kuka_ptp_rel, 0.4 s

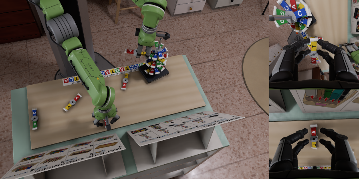R joints 12 21 28 31 150 101 -103, 570 -303 52, -4 2 -100, -52 -86 0, 32, tips 18 -24 147, 18 24 147, -18 24 147, -18 -24 147. L joints -24 6 68 33 130 139 -81, 517 -16 248, -5 -5 -100, 60 -80 0, 18, tips 18 16 146, 18 -18 146, -18 -18 146, -18 17 146. Torso joints 838. Base. Camera 907 -552 1063, -30 40 -87, 73 69 6

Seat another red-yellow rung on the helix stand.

R: GRIP(32.0)
L: PTP_REL {A1 7.10, A2 6.29, A3 10.82, A4 -14.86, A5 -6.12, A6 7.66, A7 -22.75}
L: GRIP(2.7)
